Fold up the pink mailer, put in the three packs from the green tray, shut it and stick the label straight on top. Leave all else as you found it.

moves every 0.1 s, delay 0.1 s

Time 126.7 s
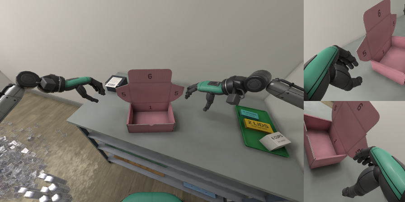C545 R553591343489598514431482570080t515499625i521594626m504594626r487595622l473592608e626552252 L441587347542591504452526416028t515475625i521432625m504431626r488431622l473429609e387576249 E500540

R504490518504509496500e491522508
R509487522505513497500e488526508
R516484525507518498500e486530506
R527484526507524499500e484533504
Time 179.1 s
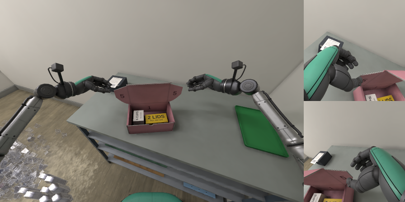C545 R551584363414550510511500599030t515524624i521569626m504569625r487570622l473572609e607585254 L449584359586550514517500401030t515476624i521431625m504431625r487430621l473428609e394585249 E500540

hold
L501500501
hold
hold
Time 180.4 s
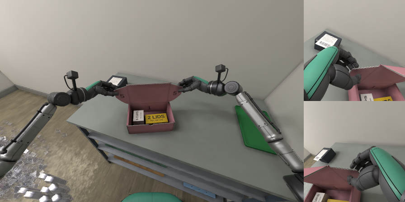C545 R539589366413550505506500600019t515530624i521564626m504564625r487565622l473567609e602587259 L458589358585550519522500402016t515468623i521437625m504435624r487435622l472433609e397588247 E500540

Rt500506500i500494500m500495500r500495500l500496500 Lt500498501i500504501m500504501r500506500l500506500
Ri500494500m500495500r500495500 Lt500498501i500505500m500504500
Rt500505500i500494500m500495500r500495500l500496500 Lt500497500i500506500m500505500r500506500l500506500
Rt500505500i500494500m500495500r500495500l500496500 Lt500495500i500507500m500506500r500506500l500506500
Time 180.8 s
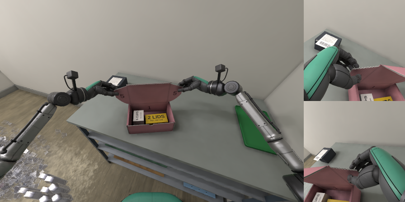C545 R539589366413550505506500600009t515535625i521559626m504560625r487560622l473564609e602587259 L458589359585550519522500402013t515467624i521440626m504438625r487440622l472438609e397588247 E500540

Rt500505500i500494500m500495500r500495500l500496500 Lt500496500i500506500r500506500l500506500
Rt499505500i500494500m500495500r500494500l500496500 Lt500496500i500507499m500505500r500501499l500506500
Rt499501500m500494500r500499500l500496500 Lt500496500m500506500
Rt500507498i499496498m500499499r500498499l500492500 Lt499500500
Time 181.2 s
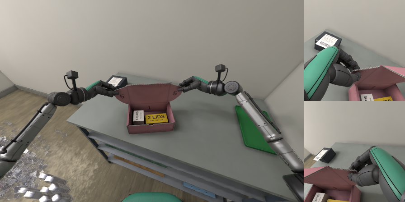C545 R539589366413550505506500600001t515538625i521553626m504555626r487555622l473559609e602587259 L458589359585550519522500402002t515463625i521448626m504444626r487444622l472446610e397588247 E500540

Rt501514495i499494497m500499498r501497499l500492500 Lt500497499m500500499l500503500
Rt502521492i499492496m501498497r501497499 Lt501491496i500505498m500501498l500503500
Rm501496498 Lt502484494i499508497m500502498r500501500
R500500499500501500500i499490496r500496498l500498500 L501500499500499501500t502483494i499510496m500504498
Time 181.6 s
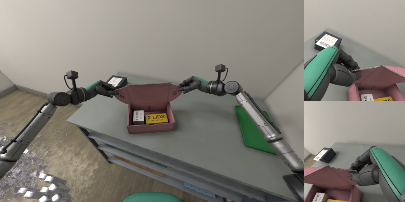C545 R539589366413550505506500600000t515539625i521552625m504555625r488555622l472551609e602587259 L458589359585550519522500402000t515462624i521448625m504446625r487444621l472448610e397588247 E500540

R500500496500508500500t502518493 L502500496500492501500
R499501492500515499500 L503500492500485500500t501485495r501502499
R497500488500519500500 L505500489500481500500
R496500487500520500500 L507500488500480500500
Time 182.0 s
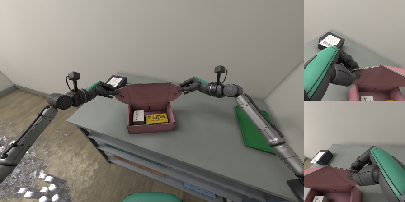C545 R539589365415550514516500599000t515540625i521552625m505554625r487555622l472549609e603588255 L458589357582550527531500405000t515460624i521448626m504446625r487444621l472450610e398590244 E500540

R494500487500520500500 L509500488500480500500
R492500487500520500500 L510500488499480499500
R489500487500520501500 L512500489499479499500
R488500487500520501500e464526485 L514500489500479500500
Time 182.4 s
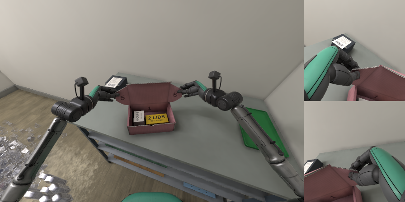C545 R538589360423551539545499589000t515541624i521553626m505554625r487555622l472549609e595598245 L460589353570550551559500419000t515460624i521447626m504445625r488444621l472450610e415603236 E500540

R487500488500520501500e461524487 L515500490500480500500t502487495i499512495r500501500
R487499489500519500500t501513496i499491497m500497499r500499500e459520489 L516500490500481500500t502490496i499509496e544513493
R484499490499514500500t500504499i500497499m500499500r500501500e464515492 L518500492500487500500t500497499i500503499m500501500e527507498
R481499490500508501500t500499500i500500499m500501500l500501500e474509495 L520500493500493500500t499500500i500499500m500499500r500499500l500499500e511502503
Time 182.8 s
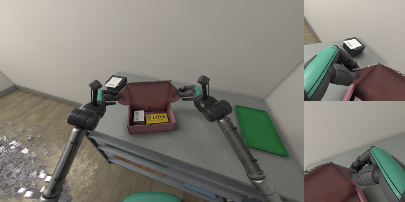C545 R535589356435550557565499576000t516541624i521554626m504554625r487553621l472549609e584604241 L463589350555550567577500436000t515460624i521447626m504446625r488445621l472450610e429608233 E500540

R480500491500504501500t500499500i500500499m500502500r500502500l500502500 L521500495500497500500t499501500m500498500r500498500l500498500e506502505
R479500492t499498499i500500499m500503500r500503500l500503500 L522500496t499501499i500499499m500497500r500497500l500497500e509502504
R479500493t499498499i500500499m500503500r500504500l500503500 L522501497t499502499i500499499m500496500r500496500l500497500e505501507
R479500493t499496499i500503499m500506500r500506500l499507500 L522501497t499505499i500495499m500494500r500494500l499493500e498499510
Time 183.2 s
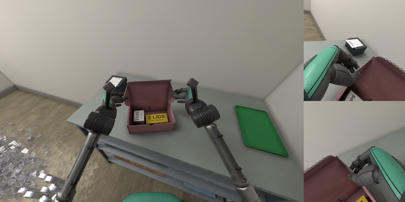C545 R529589353440550562572500570005t516537625i521559627m504556625r487555621l472551609e576607239 L470589348550550571582501442004t515463624i521443627m504445625r488443621l472448609e433609234 E500540

R479500494499497500500t499491499i500507498m500511500r500510500l500515500 L521501497499502500500t499511500i500489499m500489501r500490500l500483500e497499510
R481500495500495500500t499484499i500511498m500514501r500510500l501516501 L518501498499505500500t499518500i500485498m500485501r500486501l500480500e499499505
R499501497500492500500t499478498i500514496m500515500r500513501l500517501 L500501497500508500500t500520500i500483497m500484501r500484501l500482500e491498494
R520502498500490500500t500487500i500512497m500511500r500512501l500513500 L480502496500510500500t500511500i500487497r500489500l501489500
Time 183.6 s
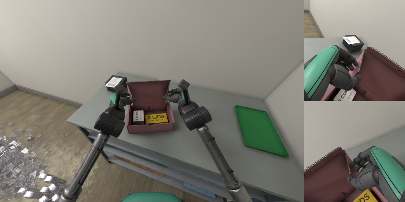C545 R521589351437550560569500572032t515524624i521574625m504568625r487566621l472567609e574608239 L479589347552550569580500439034t514477624i521426625m504431625r488430622l472430610e432608236 E500540

R532502501499488500500t500496500i500508498r500510500l500510499 L469501495500512500500t500503500i500491498m500495500r500495500l500493500
R532501503499486500500t500502501i500503500 L468500497500514500500i500497500
R530500505500484500500i500496502r500502500 L469500500500516499500i500505502
R527500507500482500500i500494502l500501500 L470501503500517499500t500499500i500507502
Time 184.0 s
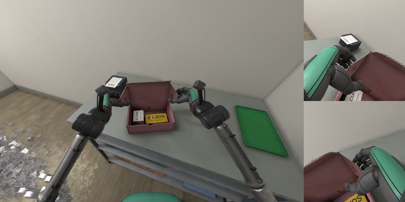C545 R531590350429550550558500582049t515516624i521583623m504577625r487577621l472578609e587603238 L469589345562550560570500428050t515484624i521416623m504423626r488422622l473421610e419605231 E500540

R524500511500481500500 L474500506500518500500
R521500514500482500500 L477499510500518500500i500503501e447459509
R519500518499482500500 L480500515499518500500
R516501522499483500500 L482500519499518499500
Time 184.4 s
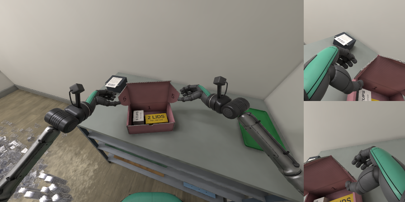C545 R540589354419550531535499594045t515516624i521577625m504577625r487577622l472579609e606590242 L459589346575550544550501413046t515484624i521422625m504423626r488423622l472420610e398592232 E500540

R511500529500483501500 L486500526500517499500
R505500531500485501500 L489500530500515500500
R501499521500490500500 L493500522500510500500
R499500508
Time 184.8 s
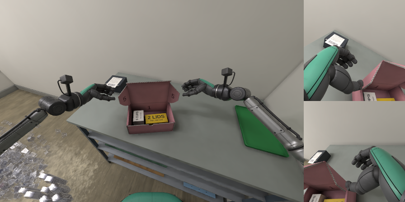C545 R545589365414550510511500599045t515517624i521577625m504577625r487577622l472579609e608582256 L453589357583550523527500404046t515484624i521423626m504423626r488423622l472420610e385574245 E500540

R499500499500499500500 L501500499
hold
R500499499
hold
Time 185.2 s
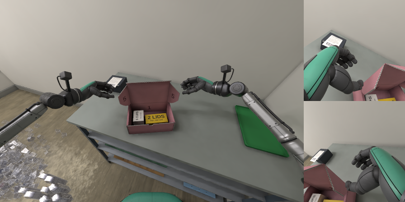C545 R545589365414550508509500600045t515517624i521577625m504577625r487577622l472579609e608582257 L453589357584550522525500403046t515484624i521423626m504423626r488423622l472420610e385574246 E500540

hold
R489500497500498500500 L511501499500501500500
R479499494500497500500 L522501497500503500500
R473499494500496500500 L528500498500504500500
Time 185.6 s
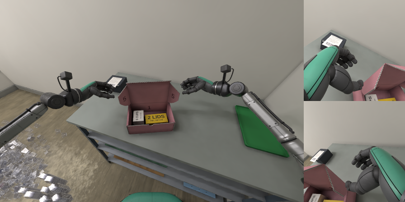C545 R542589365414550507508500600045t515517624i521577625m504577625r487577622l472579609e607583258 L455589357584550521524500403046t515484624i521423626m504423626r488423622l472420610e386576247 E500540

R472499496500497500500 L528499500500503500500
R472500496500497500500 L528500501500503500500
R472500496500497500500t501503500i500498500m500497500r500498500l500498500 L528500501500503500500t501498501i500503500m500502500r500502500l500501500
R473500496t501504500i500499500m500499500e493502507 L528499501t501496500l500503500
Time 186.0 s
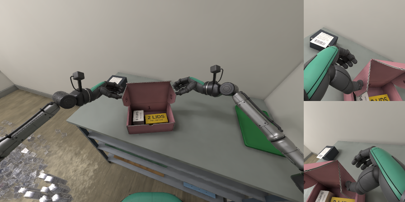C545 R531589363414550503503500600045t514517624i521577625m504577625r487577622l472579609e604585260 L467590357585550517519500402045t514483624i521423626m504423626r488423622l472420610e391581251 E500540

R472499496500498500500t501513498i500494499m500497499r500495500l500495500 L528500501500501500500t502488499i500507499m500504499r500507500l500507500
R475499496t502524494i500488498m500494498r500495500l500495500 L526500501500501500500t503475494i500513497m501508498r500507500l500508500
R478500497t504535488i500481496m500489498r500495500l500495500 L522500501500501500500t504465488i500520495m501512497
R485500499i500484496m500490498r501494499l500496500 L515499502t504467486i499519494m501511497r500506498l500504500
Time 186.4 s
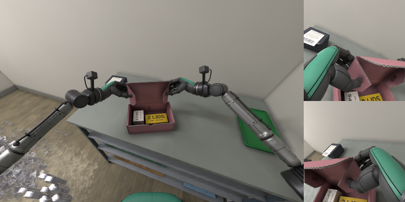C545 R521589361414550501501500600023t514532622i521569624m504572624r487572622l472574609e600586263 L477590357585550515517500402023t515469622i521431624m504429624r488429622l472428610e397585255 E500540

R491499501t503518493i500486496r501495499 L509500502t503477490i499519494m500511497r500506498l500504500
R494499503t502508497i499487496m500496499r500495499 L506500503t502486494i499518494m500510497l500507500
R494500503t503513495i499481494m500491498r500496499l500498500 L505500503m500509498
R492500502t503514495i499480494m500490498r500496499l500493500 L507500503t502486494i500518494m500509498r500502500l500506499
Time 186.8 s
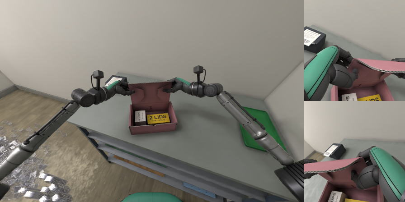C545 R518589362414550501502500600003t514546618i520563623m504565623r488567621l472571609e599586265 L480590359585550515518500402000t515454618i520440623m504438623r488435620l472434610e399586257 E500540

R491500502t504515494m500490498 L508500503
R489500502t505517493i500481493l500494500 L509499504t503487496i501516495l500503500
R488500501500498501500t506520490i501485494r500498500l501498500 L510499503t504486494i501512496m500506498
Ri501485495r500498500l501498500 L511499502500502499500i500512496
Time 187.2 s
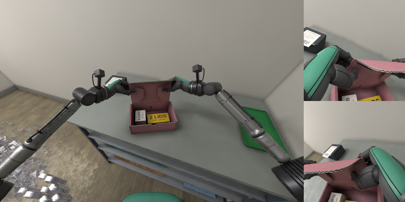C545 R518589364414551502502500600002t513544619i519561624m504562624r488565620l472565609e598586266 L480590361585551516518500402000t514455619i521440624m504439623r488437620l472438609e400587258 E500540

R489500498t506519491i500486495l501497500 L511500499t504489495i499511496m501505498
Rt505517492m501493498r500497500l501498500 Lt504491497i500510497m501505499
Rt504513494i500489496m501495498r500498500 Lt503494498i500508498m501504499
R490500495t502504498i501496499m500498499r500499500l501500500 L509501497t501498499i500503499m500502499
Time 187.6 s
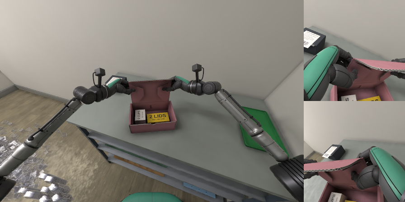C545 R518589365414551502502500600002t513545619i520562624m504563624r488564621l472565610e597586266 L480589361585551516518500402000t513454618i521439624m504438624r488436620l473439609e400587259 E500540

R494500495t500499500i501500500m499500500r500501500l500501500 L506501496t501500500i499500500m499500500r500499500l500499500
R496500495i500501500m500501500r500502500l500502500 L504500495t501501500i500499500m499499500l500498500
R498501496t501499500i500502500m500502500r500503500l500503500 L502500496t501501500i500499500m499498500r500497500l501498500
R501500497t501499500i500502500m500503500r500503500l500503500 L499500497t501502500i500498500m500498500r500497500l501497500
